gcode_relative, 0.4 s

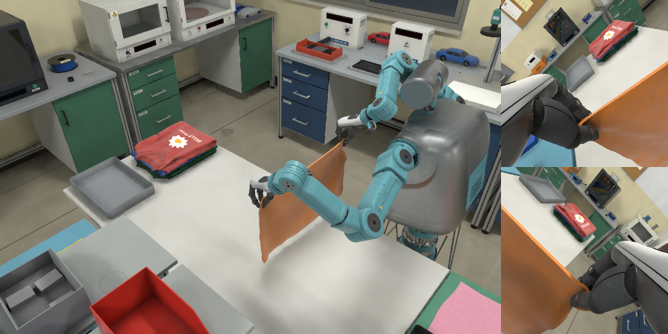R 313 199 313, 14 2 -99, 98 11 14, 0, tips 14 38 125, 22 50 125, 4 49 126. L 328 656 314, 14 0 -99, -99 -4 -14, 0, tips 14 -37 125, 22 -48 125, 4 -47 125. Base. Camera -338 1391 1204, 55 -58 -60, -74 -67 -4

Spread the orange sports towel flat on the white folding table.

T1 G91 G1 X16.3 Y1.1 Z-14.6 A-0.2 B2.2 C2.0 S0.2
T2 G91 G1 X16.0 Y-0.5 Z-14.7 A0.5 B2.0 C0.0 S0.0
